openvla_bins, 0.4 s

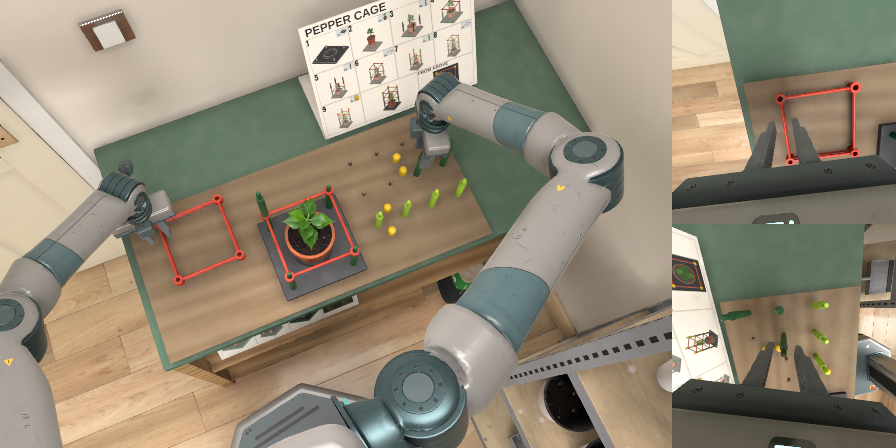R 196 -158 1416, 0 31 95, 13 94 -31, 38. L -401 23 1417, 0 30 95, 92 -38 12, 30. Base. Camera 1428, 0 -30 -95

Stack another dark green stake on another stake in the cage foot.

128 133 145 129 128 128 77 128 128 128 128 128 128 59 128 128 128
